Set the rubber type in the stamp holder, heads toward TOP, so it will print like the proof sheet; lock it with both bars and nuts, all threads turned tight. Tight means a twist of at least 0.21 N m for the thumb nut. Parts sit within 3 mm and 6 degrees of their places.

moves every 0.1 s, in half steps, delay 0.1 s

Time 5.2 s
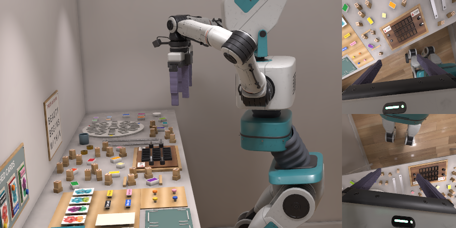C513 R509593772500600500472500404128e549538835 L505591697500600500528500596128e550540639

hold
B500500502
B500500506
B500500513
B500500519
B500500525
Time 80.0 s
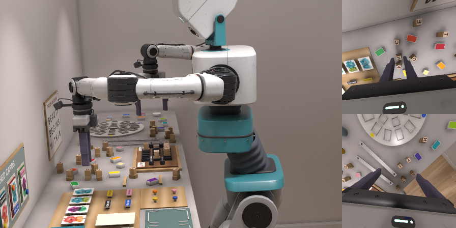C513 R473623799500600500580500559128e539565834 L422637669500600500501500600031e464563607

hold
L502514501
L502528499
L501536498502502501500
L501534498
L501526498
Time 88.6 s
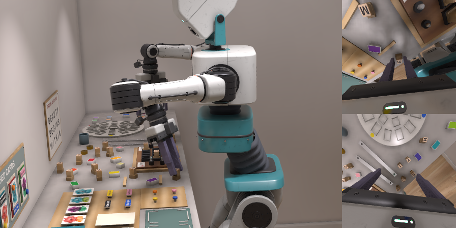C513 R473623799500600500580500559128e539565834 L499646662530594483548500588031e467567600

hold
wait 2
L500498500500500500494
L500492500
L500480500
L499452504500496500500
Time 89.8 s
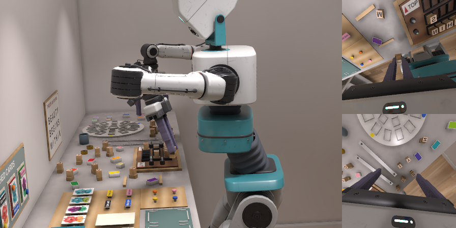C513 R473623799500600500580500559128e539565834 L496626673534594494515501599017e467556602

L475494589500418500500e492486520
L473500590501416502500e494486521
L473502590501416502500e492484525
L471500587502416501500e493482531
L471500589502416501500e492476539
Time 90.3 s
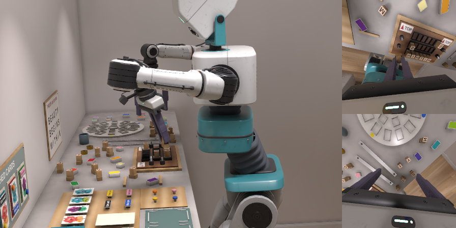C513 R473623799500600500580500559128e539565834 L489626695529594517446501584017e465553608

L473502590502416501500e492468548
L473504590501418502500
L474510586501420502500
L477518577502426501500
L481522563502440501500
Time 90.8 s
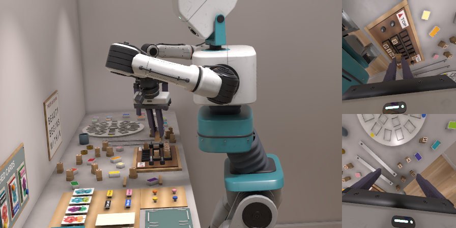C513 R473623799500600500580500559128e539565834 L481628722506594533401501515017e463542629

L485518542501462502500
L492512520501480502500
hold
L499502502500498500500
hold
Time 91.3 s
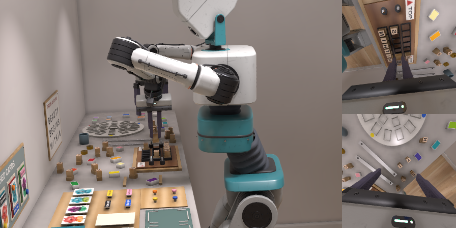C513 R473623799500600500580500559128e539565834 L479631728498594534400500495017e463541636

hold
hold
L500508500
L502518501
L501528502e497508510
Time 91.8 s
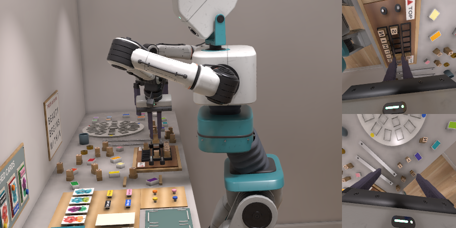C513 R473623799500600500580500559128e539565834 L479633728498594534400500495017e463542637

L499532502e497510510
L498530499e496514507
L501528498e494514505
L502522501e496512507
L500516500e497508503
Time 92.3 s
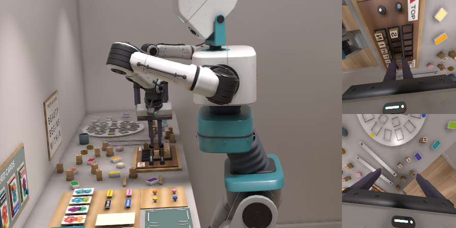C513 R473623799500600500580500559128e539565834 L480641728498594534400500495017e462545640

L500510500e499502502
hold
L500504500
hold
hold
L500500500
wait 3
R500500500500500500460 L500500500500500500514
R500500500500500500460
R500500500500500500460
hold
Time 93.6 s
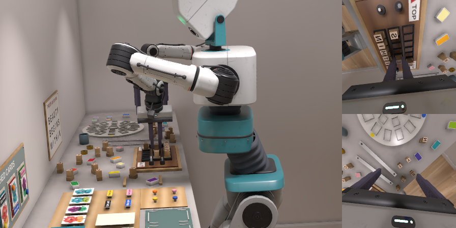C513 R473623799500600500580500559128e539565834 L479642728498594534400500495017e462545640

hold
R500500500500500500460
R500500500500500500460
R500500500500500500460
R500500500500500500460
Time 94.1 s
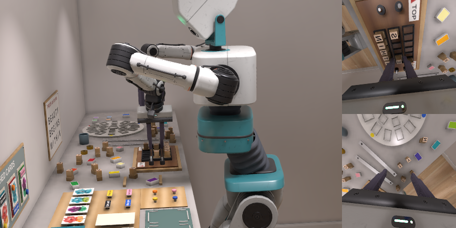C513 R473623799500600500580500559088e539565834 L480642728498594534400500495031e462545640

hold
R500500500500500500460
R500500500500500500481
hold
hold
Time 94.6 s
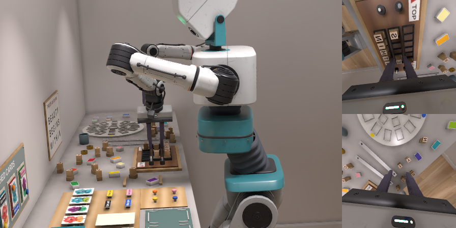C513 R473623799500600500580500559036e539565834 L479642728498594534400500495031e462545640

hold
hold
R499500504 L500498500
R498500512 L500492500
R499502531 L499476498
R497504564 L498448491
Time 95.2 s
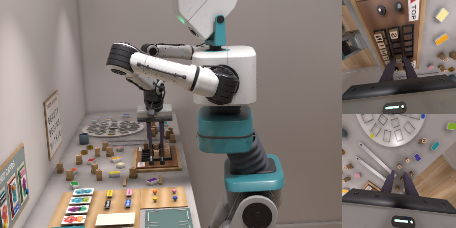C513 R473624803500600500580500559031e541566834 L479639728498594534400500495031e462544639

R492510596 L495432475498500499500
R492528617 L487432446496500499500
R492544623 L484448416492500498500
R493552615 L480472394490500499500e525486403
R493548592 L475490382490500499500e531496397
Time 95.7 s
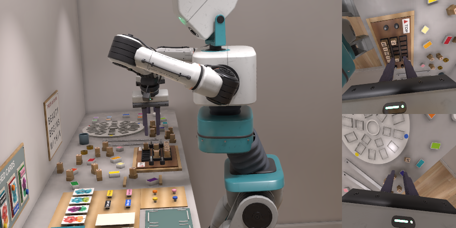C513 R471631830500600499580500559031e546568835 L476624713498595531400500495031e465538624

R498532556 L474498377488500498500
R499516525 L475502375488500498500
R497506510 L474502377488500498500
L474502377487500500500e558520411
L474502377485500500500e563520417
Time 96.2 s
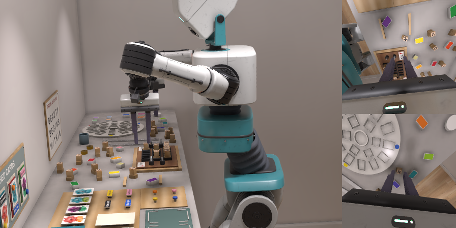C513 R471637841500600500580500559031e546568835 L469623679499598522400500495031e477541594

L475502375486500498500e565528423
L475502375488500498500e566534432
L475502375487500500500e568534439
L473502375485500500500e566534449
L472502377485500500500e561536458
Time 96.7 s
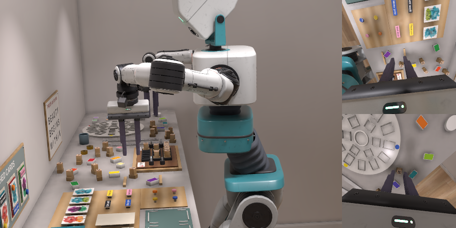C513 R471637841500600500580500559031e546568835 L462623642500599511400500495031e500552570

L472502377485500500500e557536465
L476502380488500498500e552532472
L477502395490500499500
L481502417489500501500
L488502450492498500500
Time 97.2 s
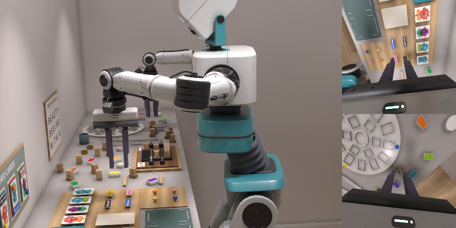C513 R471637841500600500580500559031e546568835 L456624613500600502400500496031e513560563

L495500475
hold
L499500498498500501500
hold
hold
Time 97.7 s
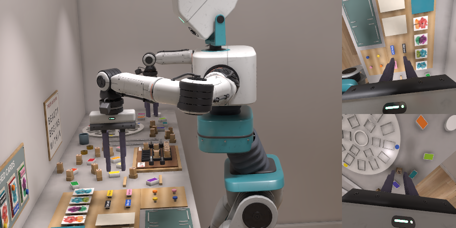C513 R471637841500600500580500559031e546568835 L455624610500600500400500495031e514561563

R500514500500498500500
R499528502
R499536502
R499536502
R500526500
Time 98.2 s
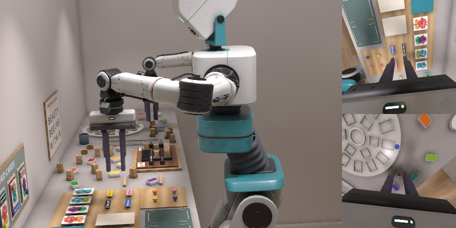C513 R471644841500600500580500560031e545569835 L455624610500600500400500495031e514561563

R500514500500500500481
hold
R500502500
hold
R500500500
R500492500500500500494
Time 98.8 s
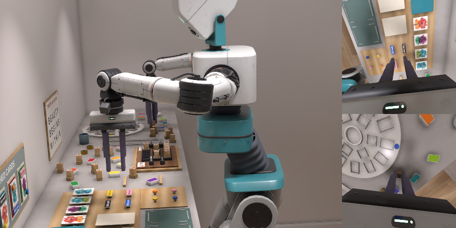C513 R471646841500600500580500560018e545569835 L455624610500600500400500495031e514561563

R501480498
R502454494
R502432486500502500500
R503426461500506500500
R504432432498508499500
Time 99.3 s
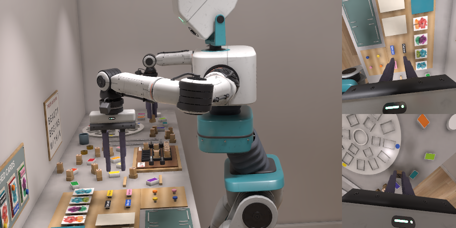C513 R471634839500600500581500559018e546568835 L455624610500600500400500495031e514561563

R507456406498512499500
R509480388500516500500
R509494380499516498500
R508500377499516498500
R508502375498516499500e459486496 Le502500501
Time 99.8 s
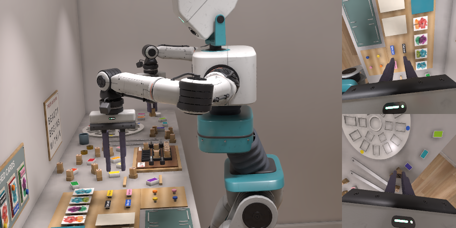C513 R473626813500600501587500549018e544567835 L455624610500600500400500495031e514561563

R510502376498516499500
R508500377498516499500
R508502375496516499500
R508502375496516499500e412480473
R508502375498516499500e404472465
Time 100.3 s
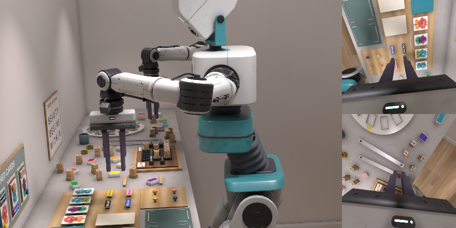C513 R476626776500600501594500534018e522562830 L455624610500600500400500495031e514561563

R508500375498516499500
R508500377498516501500
R508500375498516501500
R508502375498516499500
R508506375498518499500e407480401
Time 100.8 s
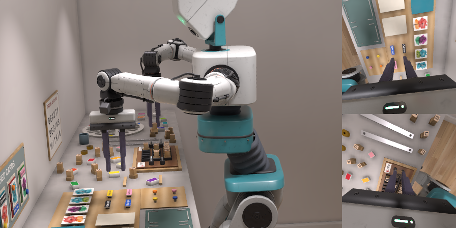C513 R478626741500600501598500519018e493556811 L455623610500600500400500495031e514561563

R509510380498516499500e419484394
R507516394498514499500e437496406
R506522412496512501500e455506420
R502518444498508501500
R500510473
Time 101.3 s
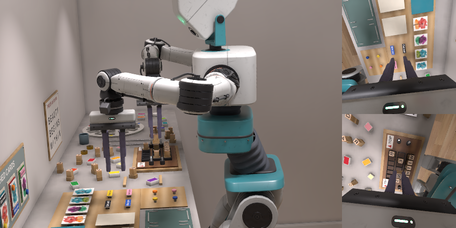C513 R481630713500600501600500506018e477555786 L455624610500600500400500495031e514561563

R499504489498502499500
hold
hold
hold
hold
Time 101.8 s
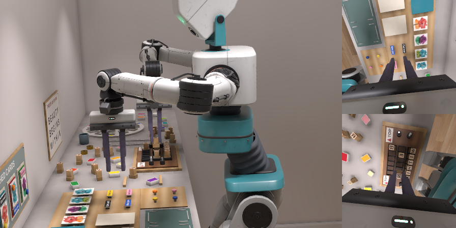C513 R480631711500600500600500505018e476555785 L455624610500600500400500495031e514561563

R500510500
R500520500
R501526498
R500530500
R500530500
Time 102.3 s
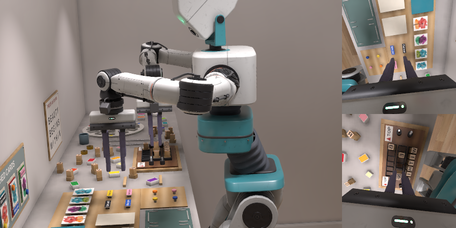C513 R480636711500600500600500505018e475558785 L455624610500600500400500495031e514561563

R500528500
R500520500
R500516500
R500510500
R500504500
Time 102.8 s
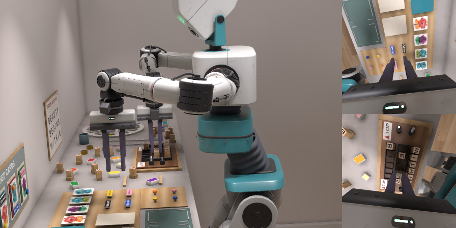C513 R481642711500600500600500505018e475561784 L455624610500600500400500495031e514561563

hold
hold
R500502500500500500514
hold
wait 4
R500496500
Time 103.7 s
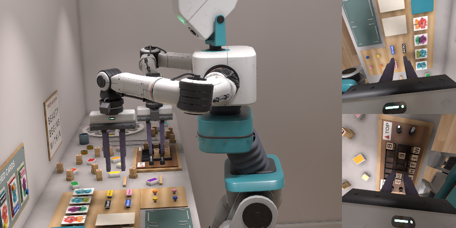C513 R481642711500600500600500505032e475562784 L455624610500600500400500495031e514561563

R500488500
R496474499
R492458498498504501500
R476454495496514501500
R451464489492528500500e507482511
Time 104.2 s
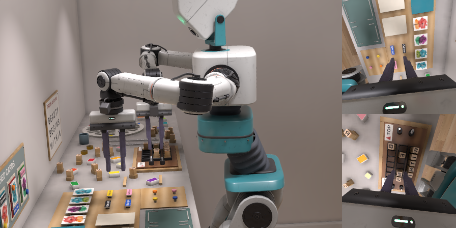C513 R479635710499600499600501502032e476558786 L455624610500600500400500495031e514561563

R422478483487542500500e505494510
R396492477482554503500e502508507
R383498473481562507500e498516501
R381500472481566509500e495512494
R380502470482566511500e491508481
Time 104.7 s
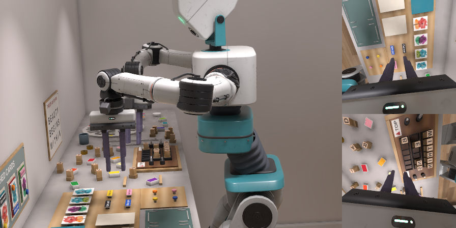C513 R453631704493599486590500455032e476559786 L455623610500600500400500495031e514561563

R379502472483566516500e488510471
R379500472484566518500e485506460
R380500470488566519500e484504449
R378502469490566520500e482506430
R378506469492566520500e482510413
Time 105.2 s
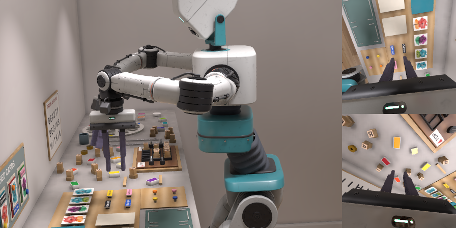C513 R423631698472594483551500414032e473560777 L455623610500600500400500495031e514561563

R387512472496562522500e487516404
R405518476498552520500e493520404
R430520481497538516500
R460512488499522510500
R483506495500510506500
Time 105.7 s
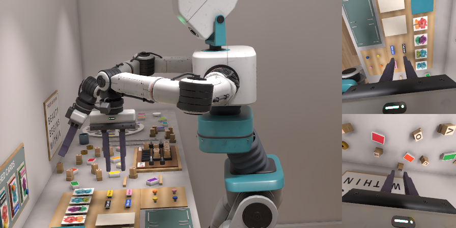C513 R394635691452588501498500400032e470566750 L455624610500600500400500495031e514561563

R494502498
hold
hold
hold
R501516498
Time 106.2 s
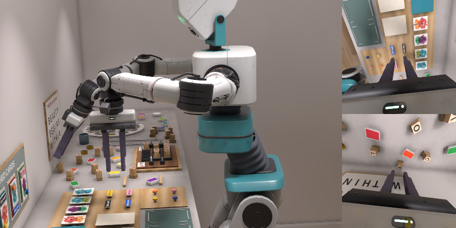C513 R393635691450587502496500400032e470566750 L455624610500600500400500495031e514561563

R501532498
R501538498
R501536498
R500528500
R500516500500500500481
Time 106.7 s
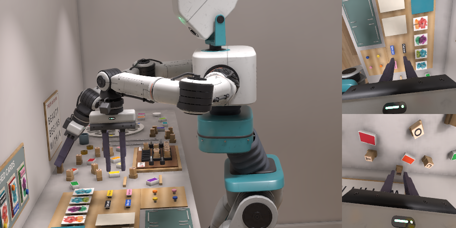C513 R393644690450587502496500400032e470571749 L455624610500600500400500495031e514561563

R500506500
hold
hold
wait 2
R500498500500500500494
R500490500
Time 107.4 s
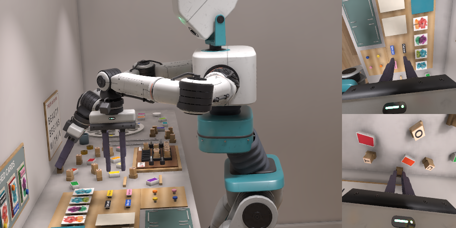C513 R393645690450586502496500400018e470572749 L455624610500600500400500495031e514561563

R502478501
R507450504500496500500e498464514 Le500498500
R516426509501488498500
R542426519501474498500
R568438531500458500500
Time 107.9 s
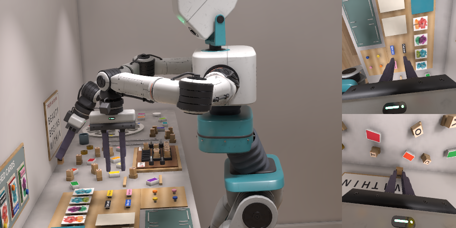C513 R396632692450587498503500400017e470562758 L455624610500600500400500495031e514561563

R591460544500444500500
R610482550501432498500e537486647
R620498553501426498500e551496641
R621502555501424496500e563504630
R621504555501424496500e570514615
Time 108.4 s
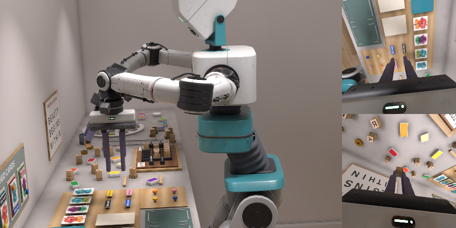C513 R421625703456586474553501415017e478558790 L455624610500600500400500495031e514561563

R622502553501424498500e576516602
R622506553501424498500
R620508553501424498500
R610516550501430498500
R596524543501438498500
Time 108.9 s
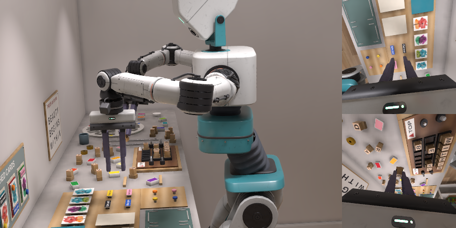C513 R457626720488586451597501477017e502565820 L455624610500600500400500495031e514561563

R567524528501456498500
R535516515501478498500
R515508507501490498500
hold
hold
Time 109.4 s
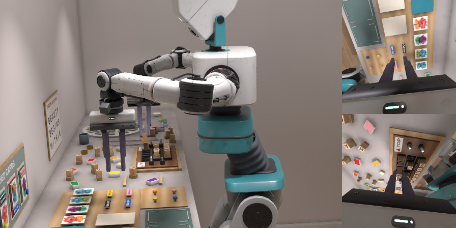C513 R470630725503587450600500505017e507568823 L455624610500600500400500495031e514561563

hold
hold
R500508500
R502518501e500502500
R500528500e498504499
R500532500502502501500
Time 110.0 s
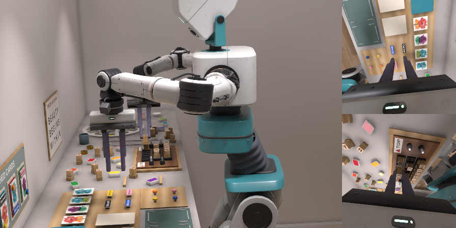C513 R470632725503587450600500505017e507568823 L455623610500600500400500495031e514561563

R500532500
R502528501
R500522500
R498514499
R500510500
